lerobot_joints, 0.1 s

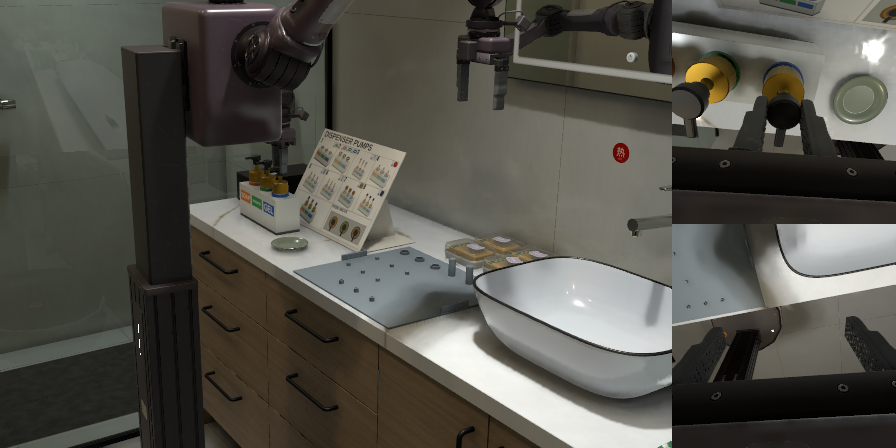R joints -22 139 31 102 -77 43 130, 459 -320 498, 0 0 -100, 0 -100 0, 110. L joints 69 86 -90 88 -69 -1 -81, 379 533 189, 1 1 -100, 13 -99 0, 28. Torso joints 884. Base. Camera -519 -1685 746, 42 86 -29, 90 -44 0
{"right_j1.pos": -22.3, "right_j2.pos": 139.1, "right_j3.pos": 30.7, "right_j4.pos": 101.8, "right_j5.pos": -77.4, "right_j6.pos": 43.0, "right_j7.pos": 129.9, "right_grip.pos": 100, "left_j1.pos": 69.2, "left_j2.pos": 86.0, "left_j3.pos": -89.5, "left_j4.pos": 87.7, "left_j5.pos": -69.3, "left_j6.pos": -0.9, "left_j7.pos": -80.7, "left_grip.pos": 26, "t1.pos": 884.5, "forward.pos": 0.0, "left.pos": 0.0, "turn_left.pos": 0.0}

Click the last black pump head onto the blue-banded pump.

{"right_j1.pos": -22.1, "right_j2.pos": 139.1, "right_j3.pos": 30.7, "right_j4.pos": 101.8, "right_j5.pos": -77.6, "right_j6.pos": 43.1, "right_j7.pos": 129.7, "right_grip.pos": 100, "left_j1.pos": 69.5, "left_j2.pos": 86.6, "left_j3.pos": -89.0, "left_j4.pos": 88.5, "left_j5.pos": -70.3, "left_j6.pos": -0.7, "left_j7.pos": -80.6, "left_grip.pos": 18, "t1.pos": 883.6, "forward.pos": 0.0, "left.pos": 0.0, "turn_left.pos": 0.0}
